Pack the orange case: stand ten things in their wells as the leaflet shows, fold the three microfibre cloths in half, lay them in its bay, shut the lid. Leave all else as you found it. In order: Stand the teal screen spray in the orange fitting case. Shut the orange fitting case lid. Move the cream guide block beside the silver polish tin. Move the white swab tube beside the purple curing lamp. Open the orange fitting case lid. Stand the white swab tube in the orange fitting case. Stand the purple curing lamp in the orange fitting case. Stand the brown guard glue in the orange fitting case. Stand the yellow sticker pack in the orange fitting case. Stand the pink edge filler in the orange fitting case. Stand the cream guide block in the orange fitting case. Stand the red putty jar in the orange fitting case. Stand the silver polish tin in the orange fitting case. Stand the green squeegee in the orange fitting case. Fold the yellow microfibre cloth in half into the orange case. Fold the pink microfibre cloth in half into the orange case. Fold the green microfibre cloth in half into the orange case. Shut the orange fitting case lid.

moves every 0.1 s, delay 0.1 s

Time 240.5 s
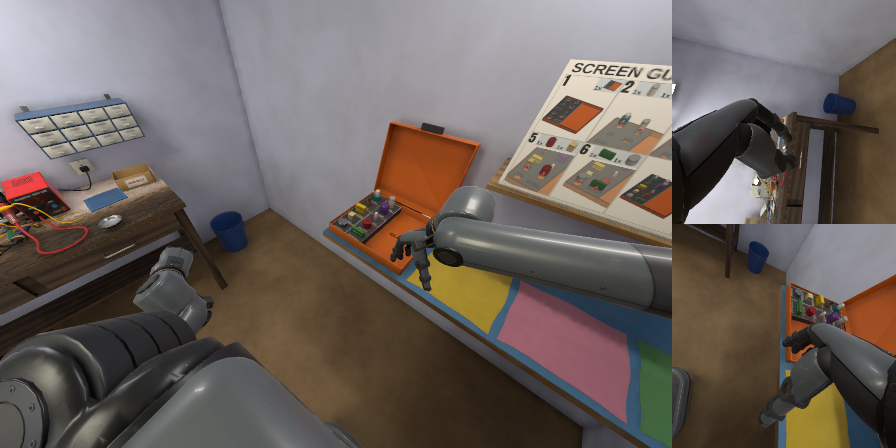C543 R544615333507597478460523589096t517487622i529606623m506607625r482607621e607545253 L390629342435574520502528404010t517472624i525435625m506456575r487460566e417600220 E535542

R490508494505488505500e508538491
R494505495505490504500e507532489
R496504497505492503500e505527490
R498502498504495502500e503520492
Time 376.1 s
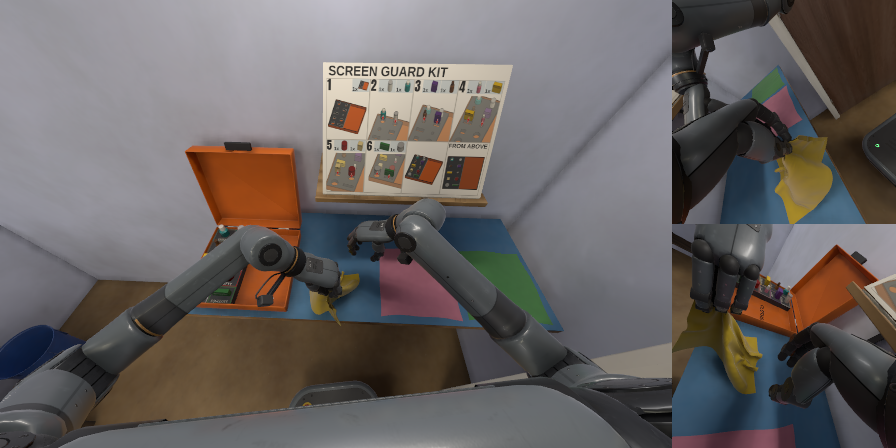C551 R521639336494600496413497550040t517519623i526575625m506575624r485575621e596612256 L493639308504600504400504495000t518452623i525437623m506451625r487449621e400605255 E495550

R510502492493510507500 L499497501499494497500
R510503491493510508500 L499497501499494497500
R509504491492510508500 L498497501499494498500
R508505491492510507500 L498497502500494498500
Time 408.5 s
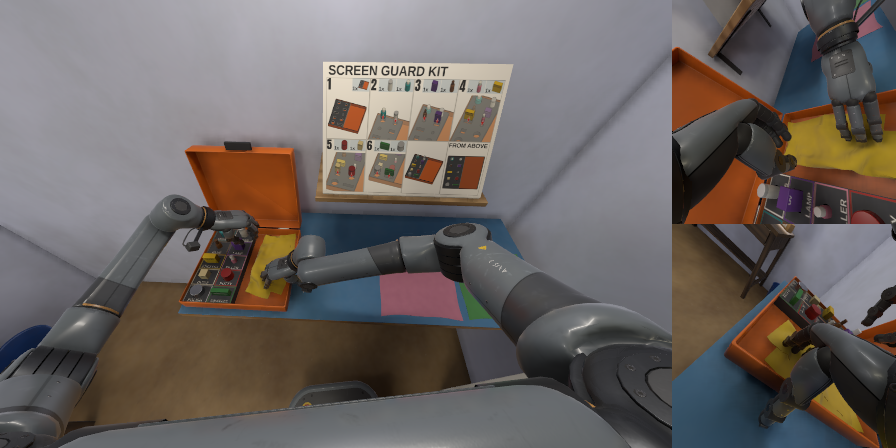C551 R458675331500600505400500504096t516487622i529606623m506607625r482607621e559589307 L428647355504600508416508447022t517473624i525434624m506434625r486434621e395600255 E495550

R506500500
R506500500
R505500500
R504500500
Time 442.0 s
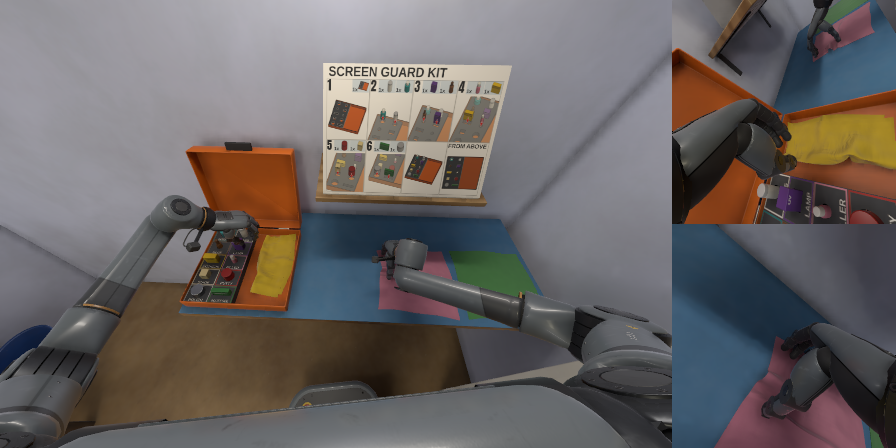C550 R547676352500600491506509599083t517496623i528597625m506594624r483597621e607596272 L428647355504600508416508447022t517473624i525434624m506434625r486434621e395601256 E495550

R503504510m500516499
R503504509
R503504507
R502505506
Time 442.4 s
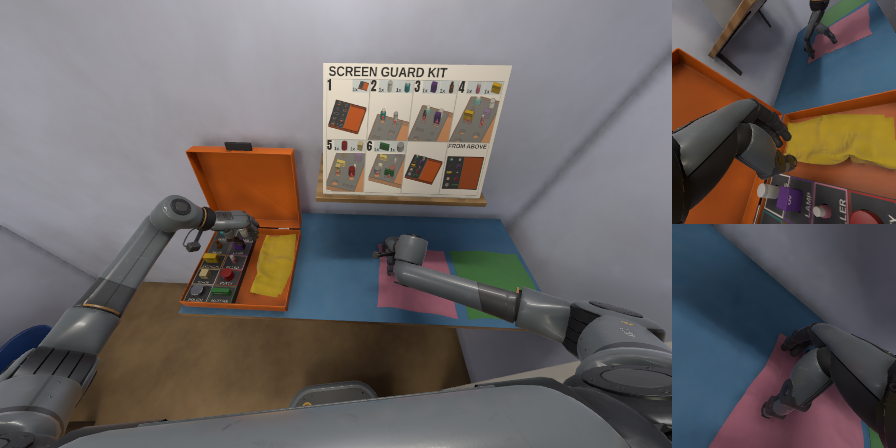C550 R547676355500600491506509599086t517496623i528597625m506600624r483597621e606596274 L428647355504600508416508447022t517473624i525434624m506434625r486434621e395601256 E495550

R502505505m500511499
Rm500511499
Rm500510499
hold
Rm500509499
R502504502
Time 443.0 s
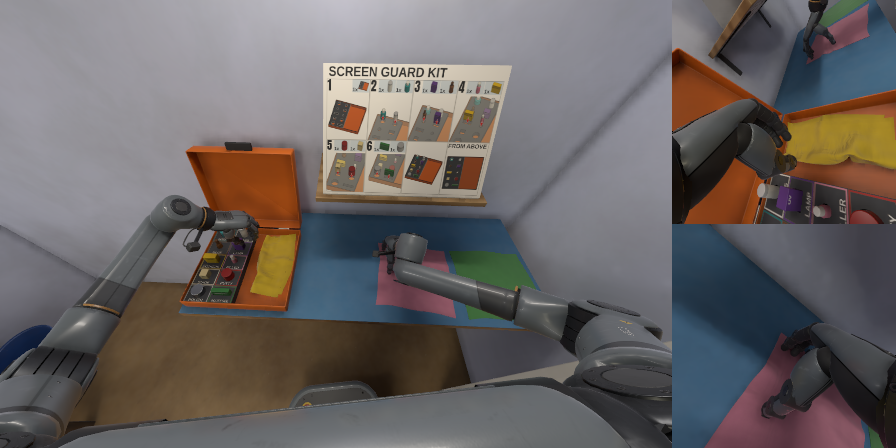C550 R548676356500600492506508599085t517496623i528597625m506600624r483597621e605596274 L428647355504600508416508447022t517473624i525434624m506434625r486434621e395601256 E495550

R502500501m500508500
R501495500
R499492496499502500500m500503500
R497490490499504500500m500493500
R494492482499505499500m500491500
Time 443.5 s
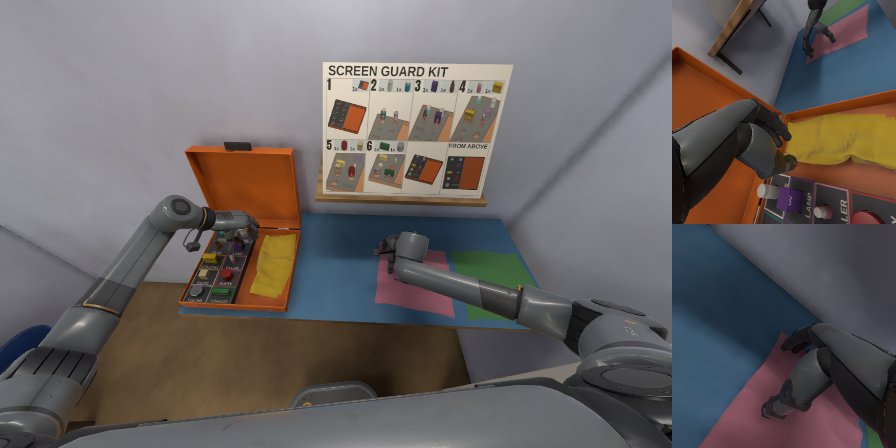C551 R547673354499600490508510599089t517496623i528597625m506607624r483597621e606595272 L428647355504600508416508447022t517473624i525434624m506434625r486434621e395600255 E495550

R493495478500506499500m500492500e503501493
R493499477
R494500480
R494502482
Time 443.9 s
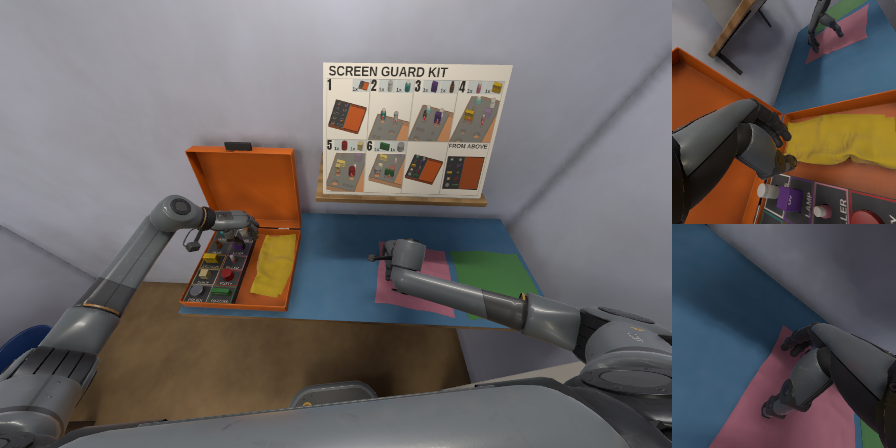C551 R545672345500600490514510599085t517496623i528597625m506598624r483597621e608596269 L428647355504600508416508447022t517473624i525434624m506434625r486434621e395600255 E495550

R495502486
R496502489
R497502493
R499505496
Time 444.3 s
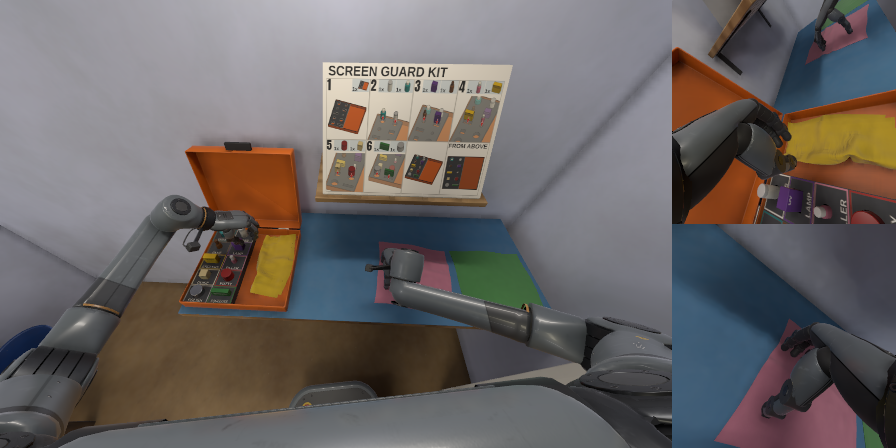C551 R543672340500600490514510599085t517496623i528597625m506598624r483597621e608597266 L428647355504600508416508447022t517473624i525434624m506434625r486434621e395600255 E495550

R500508499
R500508500
R500507500
R500505500
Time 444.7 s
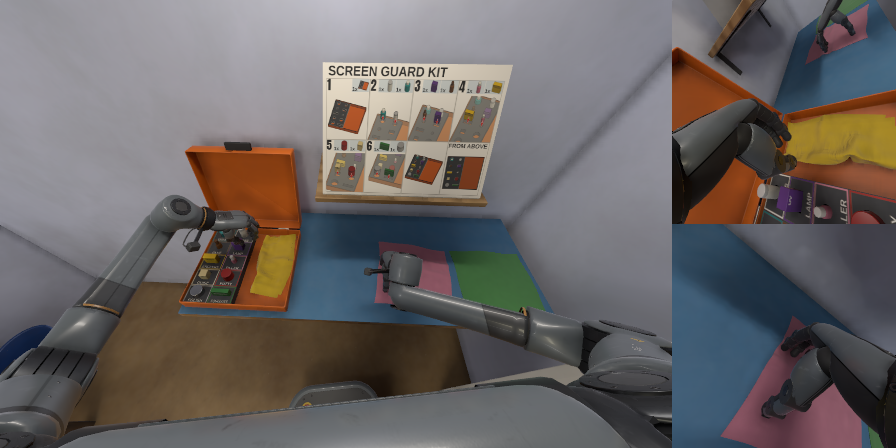C551 R542675339500600490514510599085t517496623i528597625m506598624r483597621e607598266 L428647355504600508416508447022t517473624i525434624m506434625r486434621e395600255 E495550

R500504500
hold
R500503499i500501500m500500501
R500503498
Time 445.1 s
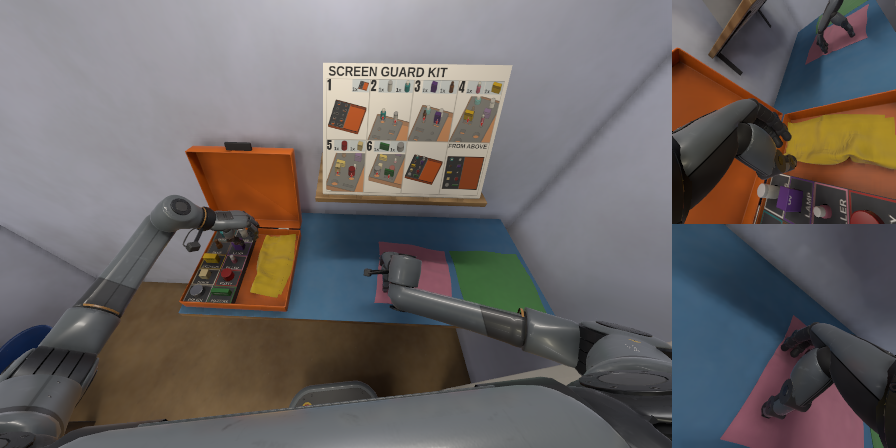C550 R543676340500600491514509599084t517496623i528597625m506597624r483597621e607598266 L428647355504600508416508447022t517473624i525434624m506434625r486434621e395600256 E495550

R500503496
R500503494
R499503493
R499503492
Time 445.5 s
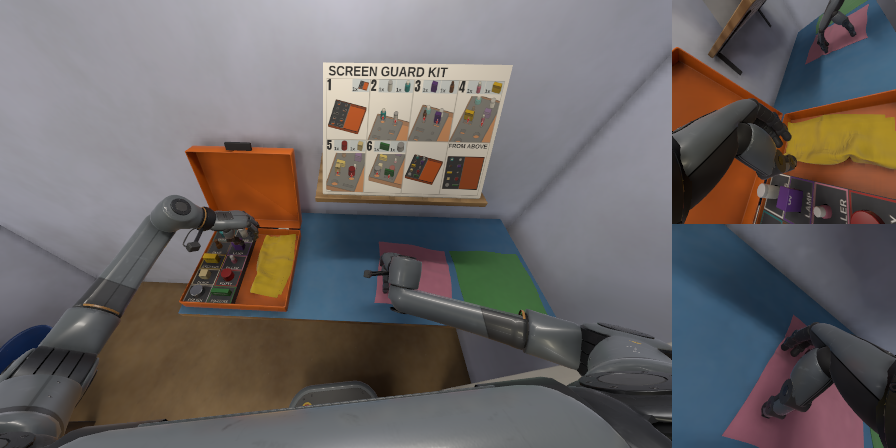C551 R543676338500600491514508599086t517496623i528598625m506600624r483597621e608598265 L428647355504600508416508447022t517473624i525434624m506434625r486434621e395600255 E495550

R499503491m500495501
R499503490m500493501
R499503490m500492501
R499503490m500491501
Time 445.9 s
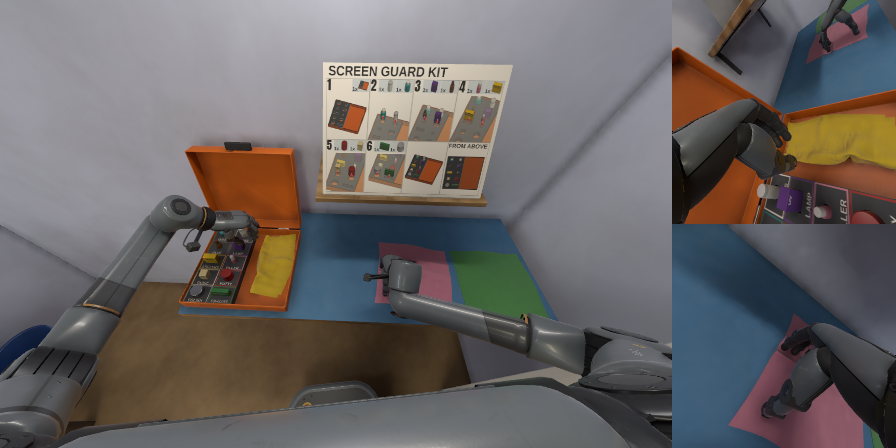C551 R542676335500600492514508599087t517496623i528598625m506603624r483597621e608598263 L428647355504600508416508447022t517473624i525434624m506434625r486434621e395600255 E495550

R499503491m500490501
R499503492498501500500m500490501
R500503493m500490501e501498501
R500503494
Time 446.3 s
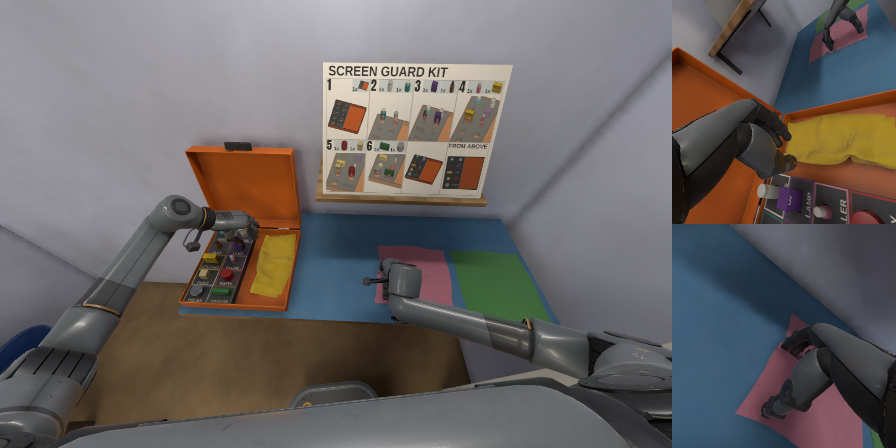C551 R542676333500600491515508599085t517496623i528598625m506599625r483597621e609598262 L428647355504600508416508447022t517473624i525434624m506434625r486434621e395600255 E495550

R500504495
Rm500492500
R500503496
hold
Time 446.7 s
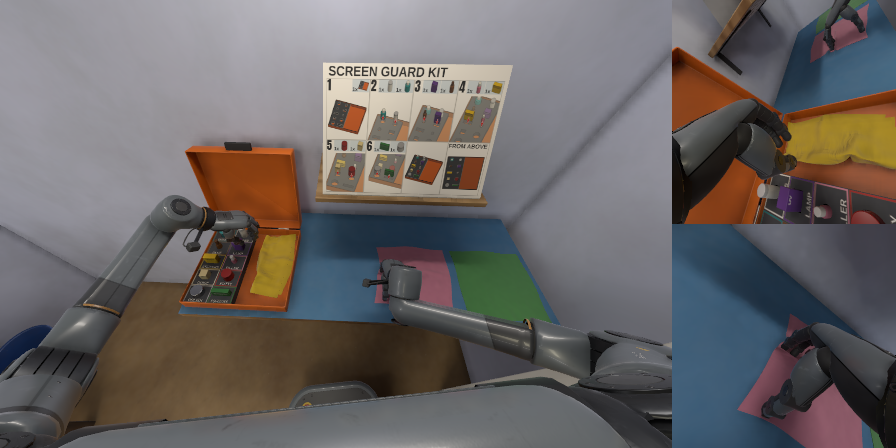C551 R542676332500600492515508599085t517496623i528598625m506598625r483597621e609598262 L428647355504600508416508447022t517473624i525434624m506434625r486434621e395600255 E495550

R500503497
hold
Ri500499500
R500502497t500506500i500495500m500497500r500496500
R500500497t500511500i499489500m500499500r501491500
R500497497t500513500i499487500r501489500
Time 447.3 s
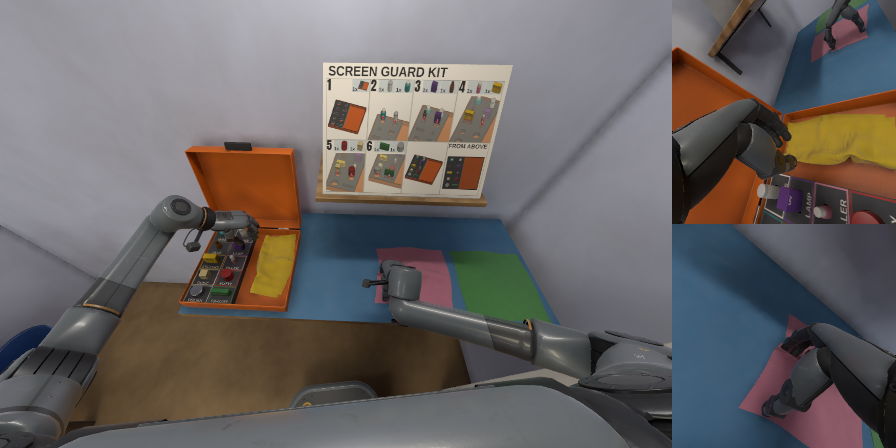C551 R541676331500600491515509598076t517501623i528593625m506595624r483594621e609598262 L428647355504600508416508447022t517473624i525434624m506434625r486434621e395600255 E495550

R501493498t500513500i499488500r501489500
R501490500t500512500i499488500r501489500
R500489501t500511500i499489500r501488500
R500489504t500504500i500498500m500496500r500499500
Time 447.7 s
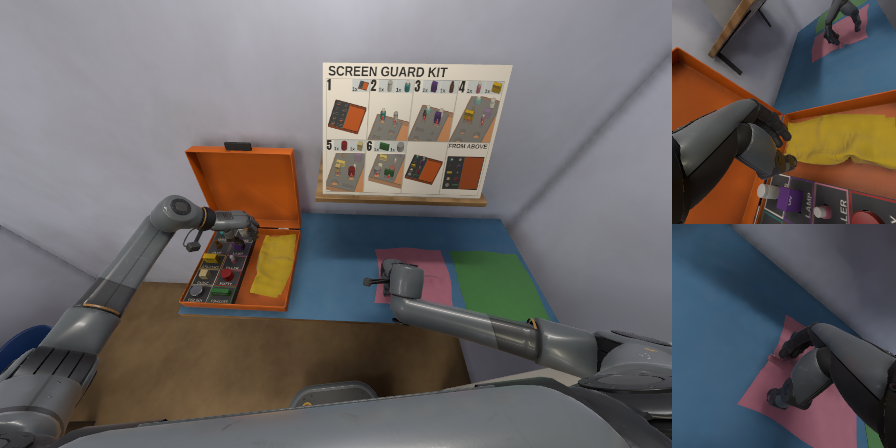C551 R542672331500599490515510598053t517516623i526577625m506595624r485579621e610596262 L428647355504600508416508447022t517473624i525434624m506434625r486434621e395600255 E495550

R500490507t500498500i500499500m500499500r500499500
R500492509t500501500i500497500m500494500r500496500
R501495509501499500500m500490500r500495500
R502499509503498500500m500488500r500495500
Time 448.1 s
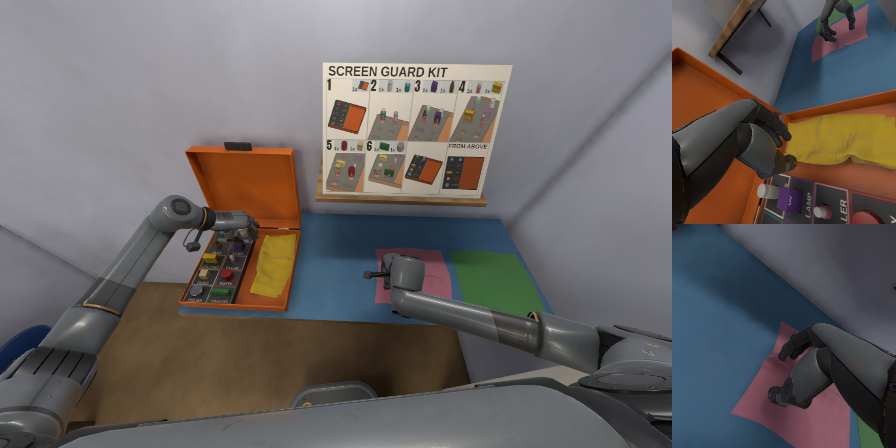C551 R542669335500600490514510599047t517517624i526574625m506589624r485575621e610595264 L428647355504600508416508447022t517473624i525434624m506434625r486434621e395600255 E495550

R502500509504498500500t500503500m500488500
R502500509504498500500m500489500
R503500510503498500500t501510499i500494499m500499500
R504500510503499500500t500499500i500501500m500499500
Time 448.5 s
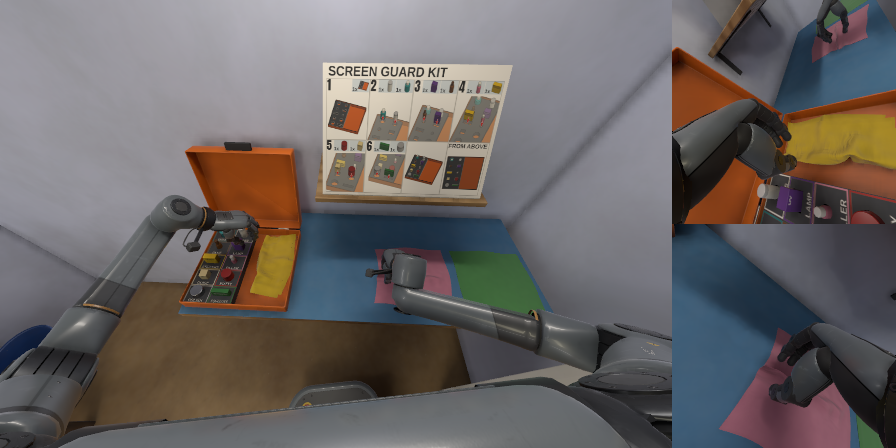C551 R543669339500600496511504599036t517521623i526572625m506576624r485573621e610595264 L428647355504600508416508447022t517473624i525434624m506434625r486434621e395600255 E495550

R504500509503499501500t500499500i500501500m500499500
R503500507503499501500m500495500
R503500505502499500500
R502500503
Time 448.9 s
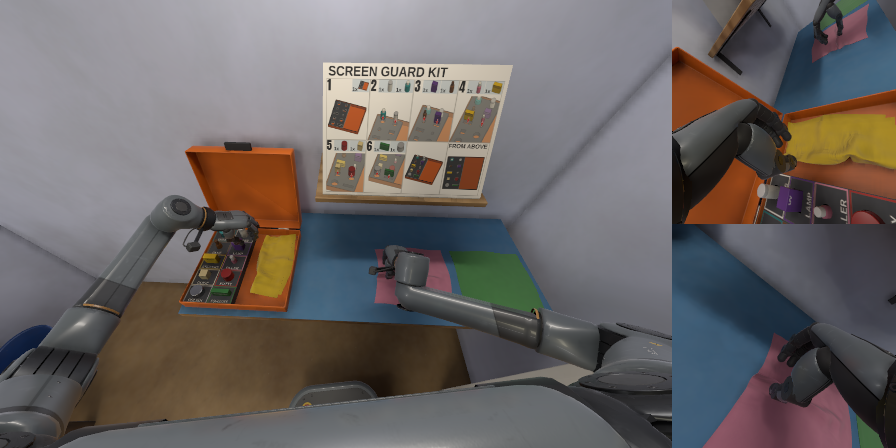C551 R544669342500600499509501600036t517521623i526573624m506574624r485573621e611595264 L428647355504600508416508447022t517473624i525434624m506434625r486434621e395600255 E495550

hold
hold
hold
R499501498t500504500i500496500m500496500r500495500
R498501496500499499500m500495500r501494500
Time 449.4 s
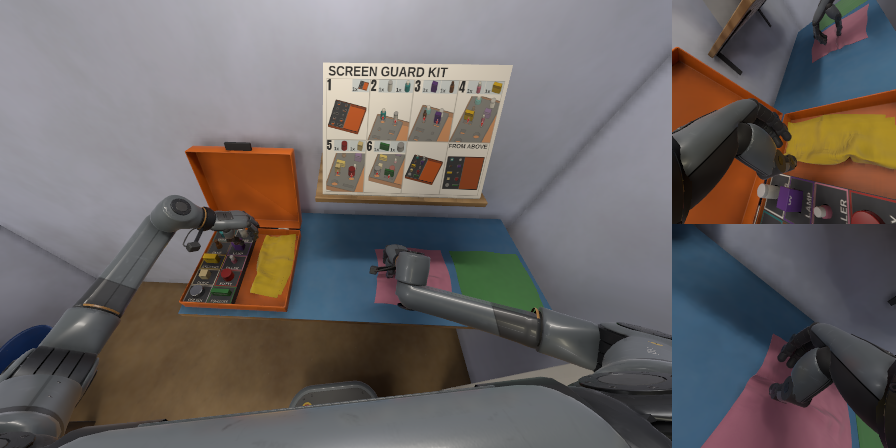C551 R544669343500600500509500600034t517521623i526572625m506572624r485573621e611595264 L428647355504600508416508447022t517473624i525434624m506434625r486434621e395600255 E495550

R497502494500497499500t500504500i500496500m500495500
R496504494500496499500t500504500i500496500m500496500r500497500e501499502
R496506494500496498500t500501500i500499500m500499500
R498506496500497498500t501511498i500494499m500497499
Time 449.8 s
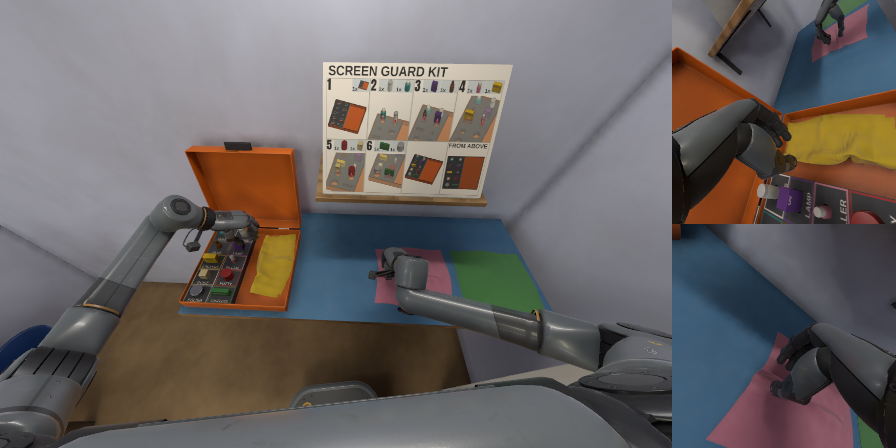C551 R543670340502600500504500600025t517526623i525567625m506567624r486567621e611595265 L428647355504600508416508447022t517473624i525434624m506434625r486434621e395600255 E495550

R499507498500498499500t499500500i500500501m500499500
R499509499t500508498i500495499m500497499
R500509500t499497501i500501501m500500501
R500508500t500498501i500501500
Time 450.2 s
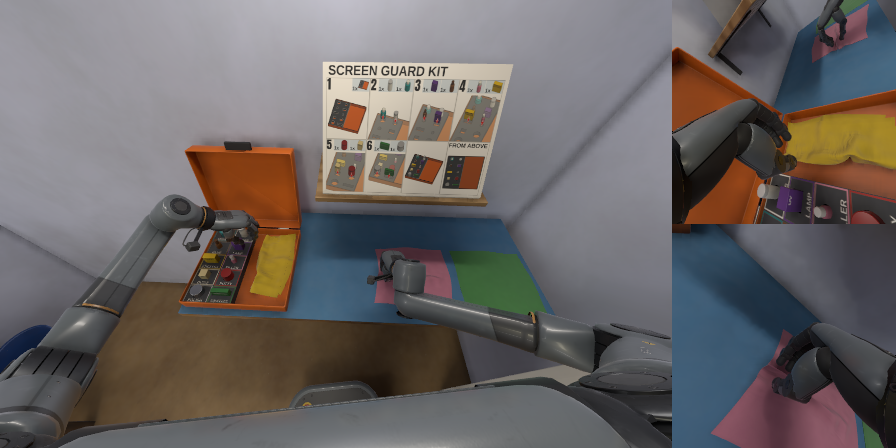C551 R543674340503600500502500600016t517531622i525564624m506565624r486567621e610596264 L428647355504600508416508447022t517473624i525434624m506434625r486434621e395600255 E495550

R500506500
R500505500
hold
hold
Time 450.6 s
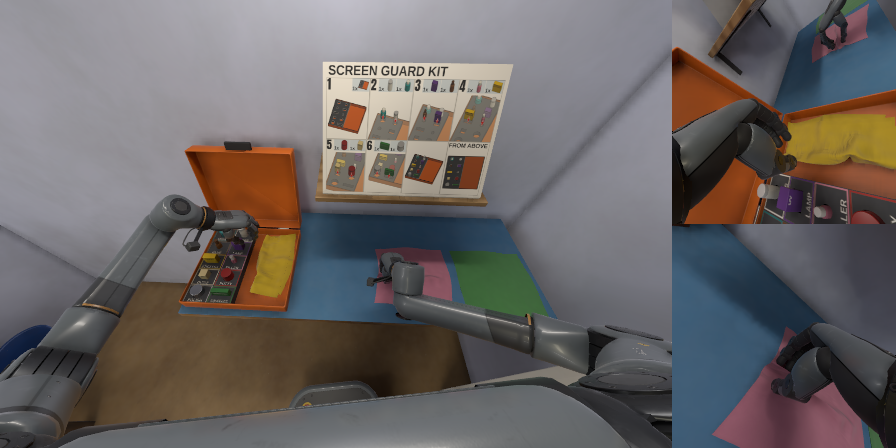C551 R543676340503600500503500600021t517528624i525566625m506566625r486567621e609597264 L428647355504600508416508447022t517473624i525434624m506434625r486434621e395600255 E495550

hold
Rt500505500i499495500m500494500r501494500
hold
Rt500505500i499494500m500494500r501494500
Rt500505500i499494500m500494500r501494499
Rt500505500i499494500m500494500r501494500
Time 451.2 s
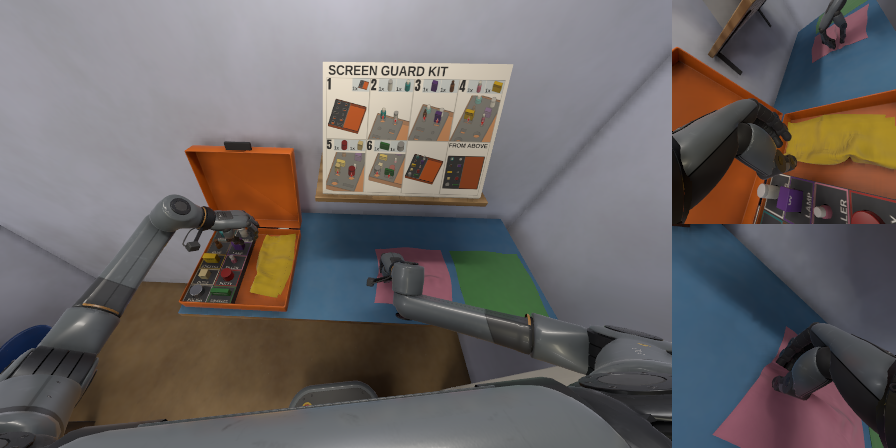C551 R542676340503600500503500600012t517532624i525561625m506560625r486561621e609597264 L428647355504600508416508447022t517473624i525434624m506434625r486434621e395600255 E495550

Rt500505500i499494500m500494500r501494500
Rt500505500i499494500m500494500r500495500
Rt500505500i499494500m500494500r501494500
Rt500505500i499493499m500494499r501494500
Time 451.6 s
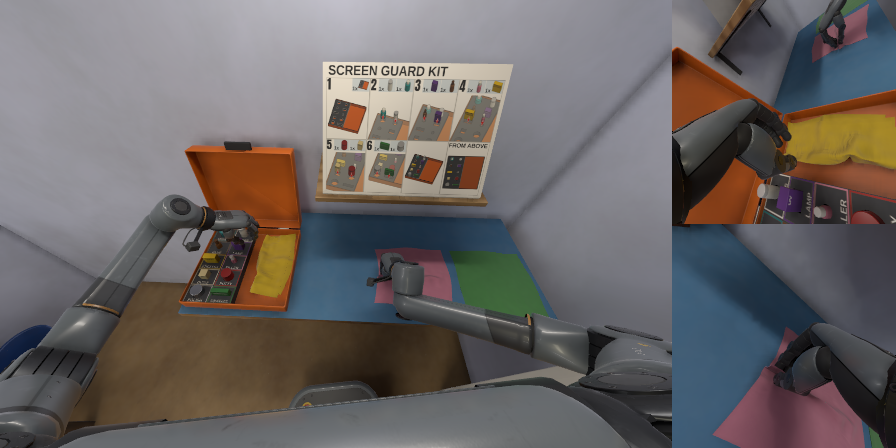C551 R542676340503600500503500600000t517537624i524555625m506554625r487554621e609597264 L428647355504600508416508447022t517473624i525434624m506434625r486434621e395600255 E495550

Rt500507499m500495499r500495500
Rt500506498i500496498m500497498
Rt501511497i499494498m500495498
Rt502514495i499493497m500494497
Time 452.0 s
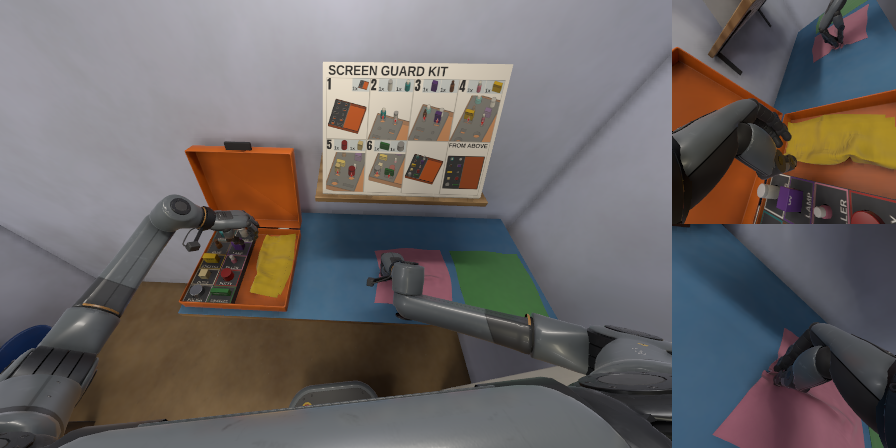C551 R542676340503600500503500600000t516536625i524551625m506551626r487548621e609597264 L428647355504600508416508447022t517473624i525434624m506434625r486434621e395600255 E495550

Rt502514496
hold
hold
hold
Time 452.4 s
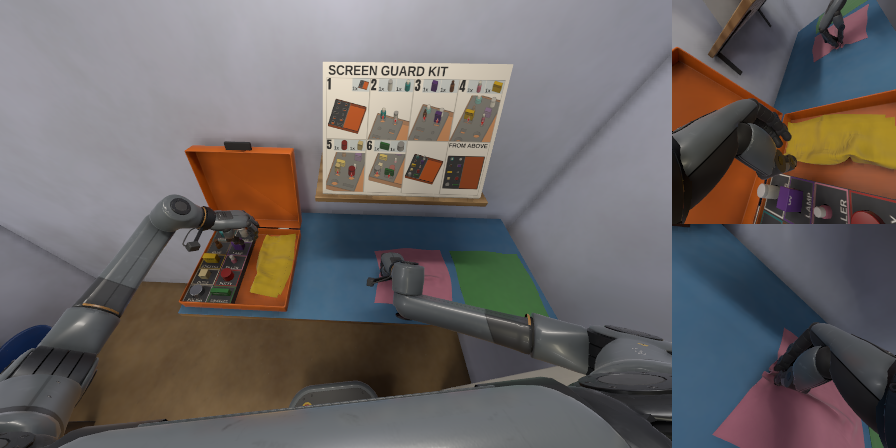C551 R542676340503600500502500600000t516537625i524552625m506551626r487548621e609597264 L428647355504600508416508447022t517473624i525434624m506434625r486434621e395600255 E495550

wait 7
R500496500 L501498499498499499500t500505500i500495500m500495500r500495500
R500492500 L502497497497498497500t500509500i501491500m500491500r499491500
R500489500 L504496496496496496500
R499487499 L505495494494495496500
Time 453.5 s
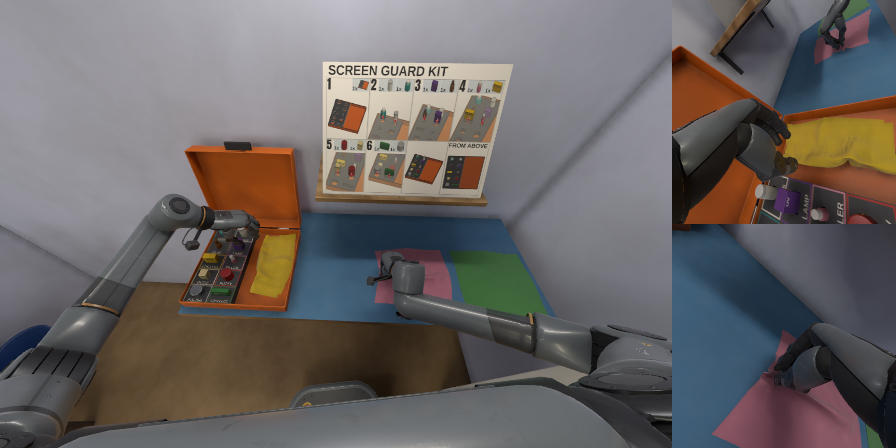C551 R542673340503600500502500600000t516537625i524552625m506551626r487548621e610596264 L429646354507600504418509444037t517480624i526426624m506427625r485426621e395600255 E495550

R498485499 L505494494493495495500
R498484499 L506495493492495494500
R497483500e503492505 L507495493492494494500
R496484500 L508496494492494494500
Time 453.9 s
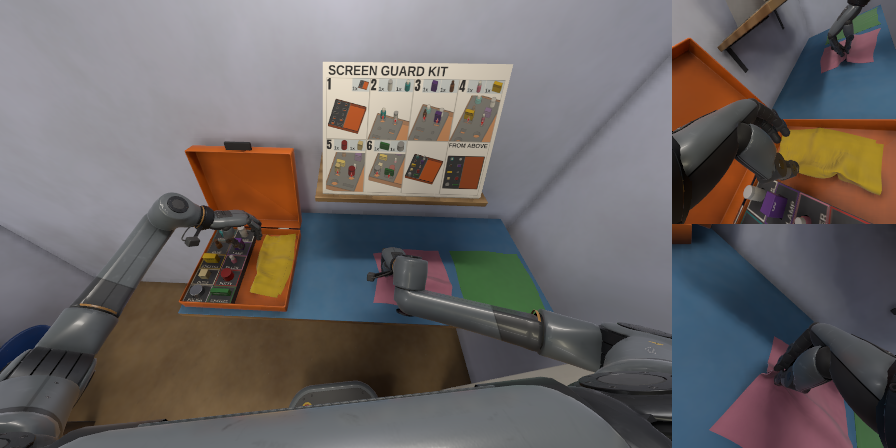C551 R541666339503600500503500600000t516537625i524552625m506551626r487548621e611594265 L432644350516599494424508436040t516482624i526425624m506425625r485425621e395600255 E495550

R496485499 L508496494492494494500
R494485498500499501500 L509497494492494494500
R493484498500499502500 L509497494492494494500
R493485498500499502500 L509498494492494494500
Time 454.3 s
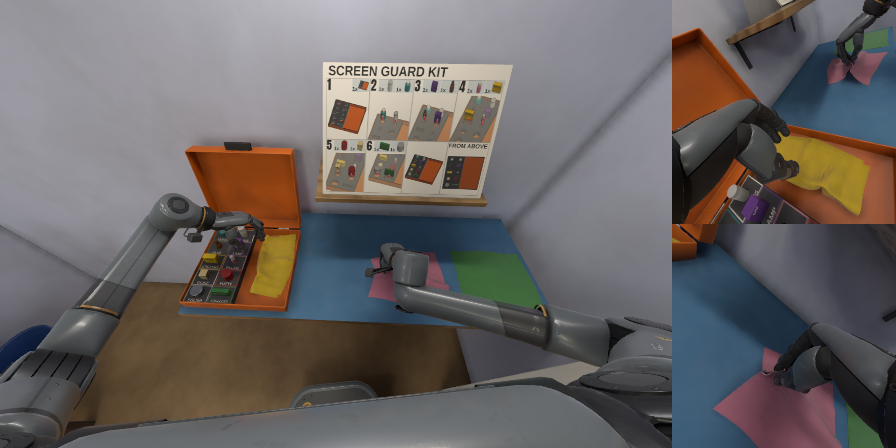C551 R539660339502600500502500600000t516537625i524552625m506551626r487548621e612592266 L436642348524596485430507429040t516482624i526425624m506425625r485425621e395601254 E495550

R491486498500499502500 L509498494492494494500
R490486497 L509498494492495494500
R489486497500499502500 L510499495492495494500
R488486497500499502500 L510500495493494494500
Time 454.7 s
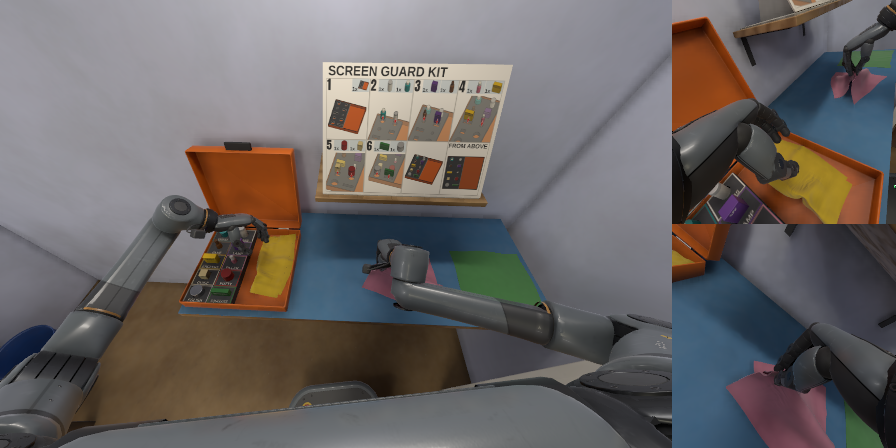C551 R535654338499600500501500600000t516537625i524552625m506551626r487548621e612591266 L440641345534591476436504423040t516482624i526425624m506425625r485425621e396602254 E495550

R488487497500500502500 L510500495493494494500
R487488497500499502500 L510500496493494494500
R487489497500499502500e497500507 L511501496494494493500
R487489497 L512502495495494492500
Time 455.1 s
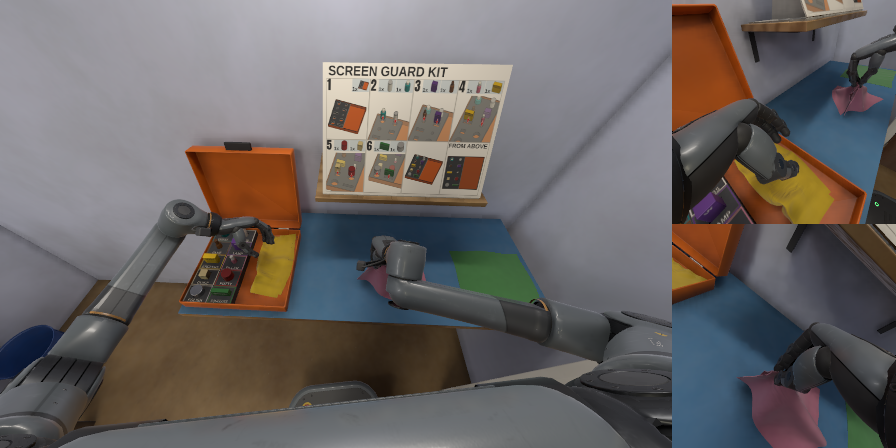C551 R529648336496600500499500600000t516537625i524552625m506551626r487548621e611592269 L446641343547583470445501416040t516482624i526425624m506425625r485425621e398604252 E495550

R488490498500499501500 L512502495496494491500
R487490498500499502500 L511502495496494491500
R487491497 L512503495496494491500e511512491
R487491497500499501500 L513504496496494491500
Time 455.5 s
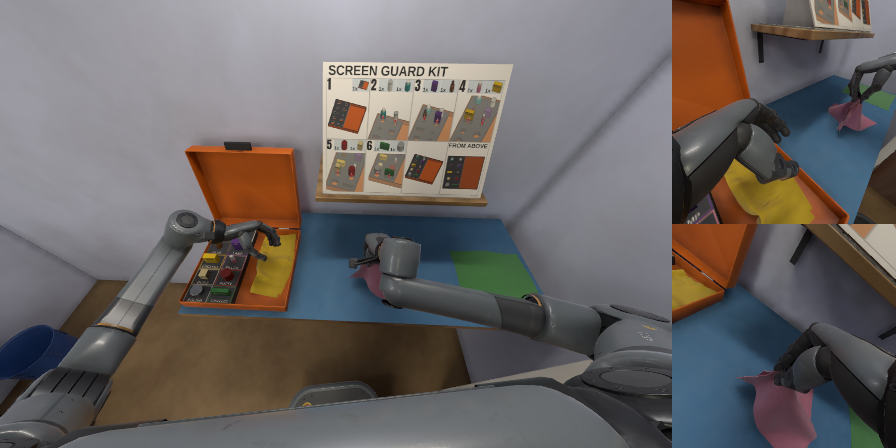C551 R523644335494600500498500600000t516537625i524552625m506551626r487548621e609593271 L452642341560574470453502412040t516482624i526425624m506425625r485425621e401608248 E495550

R486491497500499501500 L514505496496494491500
R486492497 L514505496497494491500
R485492497500499501500 L515506495496494491500
R485492497 L515507495496494491500
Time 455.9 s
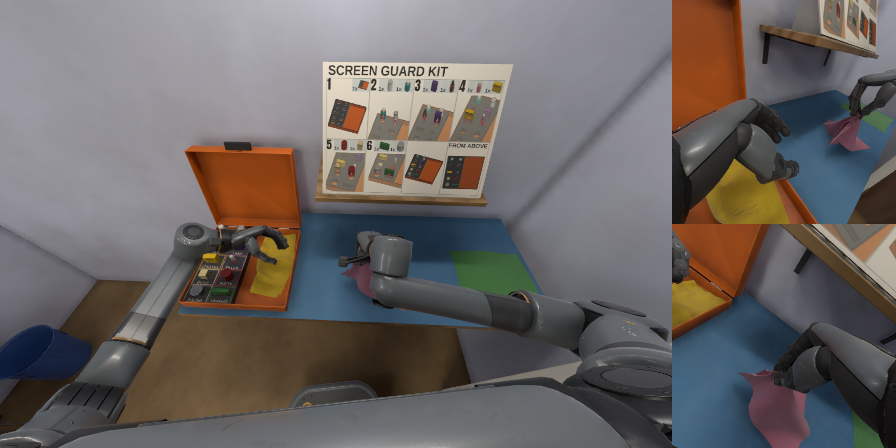C551 R517640334492600500497500600000t516537625i524552625m506551626r487548621e605596274 L459644339572563472462503408040t516482624i526425624m506425625r485425621e406613244 E495550

R485493497500499501500 L516506496496494491500
R484493498 L516507496496494491500
R484493498500500501500 L517508496496494492500
R484494497500499502500 L517509496496494492500
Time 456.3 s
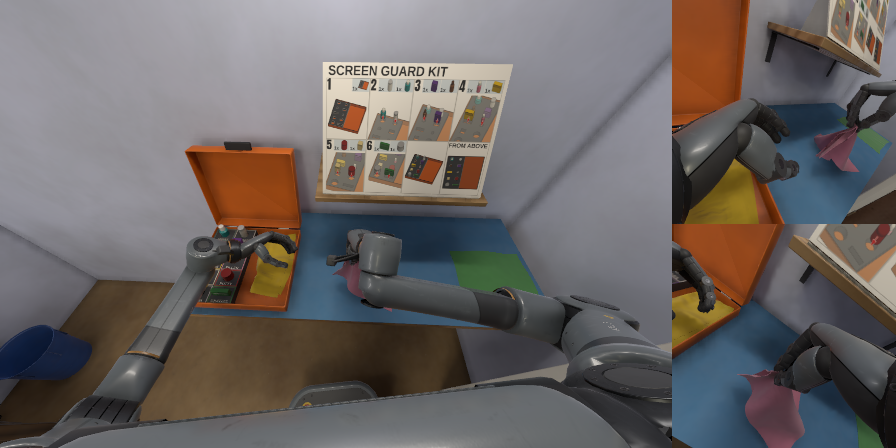C551 R510637333491600500496500600000t516537625i524552625m506551626r487548621e600598277 L466646338582551476471502404040t516482624i526425624m506425625r485425621e412617240 E495550

R486495497e491502508 L515507497497495492500
R488496498 L512506497498496494500
R491498499 L509504498498497496500
R494499499 L506503499498497497500
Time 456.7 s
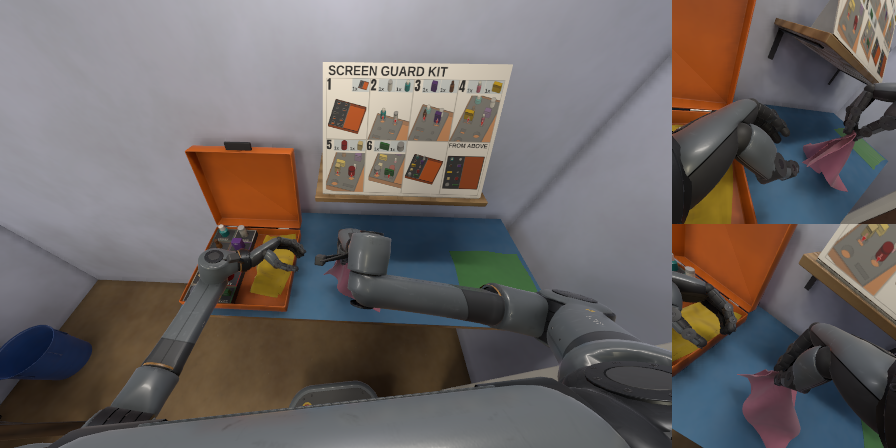C551 R504635332490599500495500600000t516537625i524552625m506551626r487548621e597600280 L472648337588542479477500403040t516482624i526425624m506425625r485425621e416620237 E495550

L503502499
hold
R500499500
hold
hold
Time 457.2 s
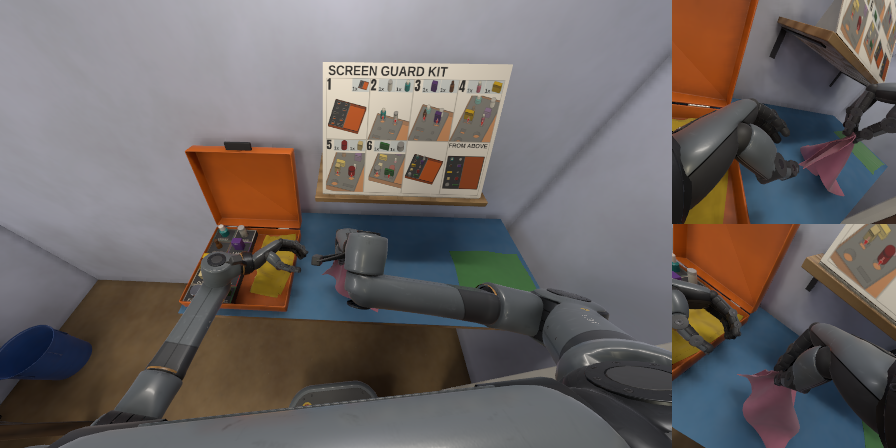C551 R504635332490599500495500600000t516537625i524552625m506551626r487548621e596600280 L473649336589541480479500402040t516482624i526425624m506425625r485425621e417620236 E495550

R500500500 L500500500
hold
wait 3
L502501500500502499500t500496500i500504500m500504500r500504500
L504503499500505499500t501494499i500502500m500501499
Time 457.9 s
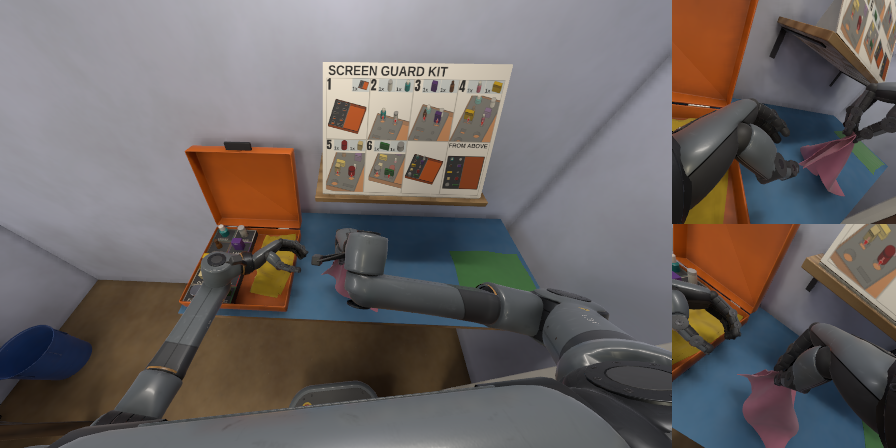C551 R504635332490599500495500600000t516537625i524552625m506551626r487548621e596600280 L473649336589541480478500402040t516482624i526425624m506425625r485425621e417620236 E495550

L507504499500507499500t501486498i500506499m500504499
L509505499500509499500t500499500i500499500m500501500
L514506499500510499500t500494499i500504500m500503500
L518507498499511499500t500505501i500500501m500500501
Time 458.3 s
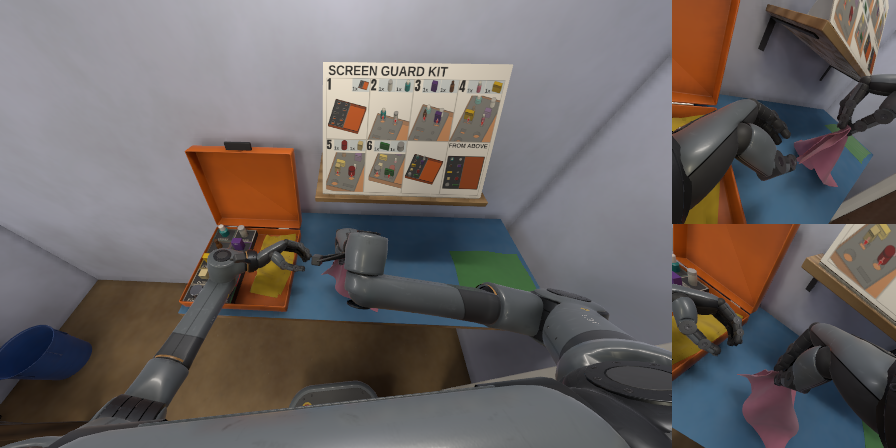C551 R504635332490599500495500600000t516537625i524552625m506551626r487548621e596600280 L476651336587539470467500406028t517473623i526428624m506429624r485429621e418620241 E495550

L520506498499511499500
L522506497500511499500t500505501
L524506497500508500500
L525506497500505500500
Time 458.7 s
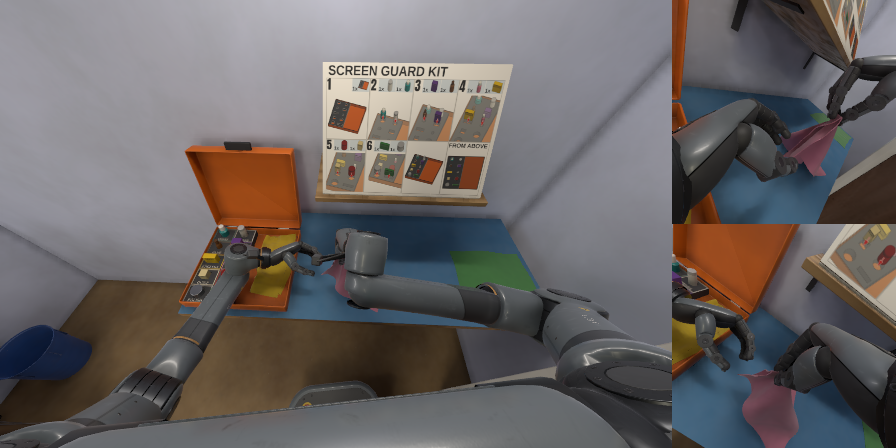C551 R504635332490599500495500600000t516537625i524552625m506551626r487548621e596600280 L485654334582537456452500412031t517477624i526429625m506429625r485429621e421619250 E495550

L524505496e514503504
L522504496
L518503497500500500500
L513502498
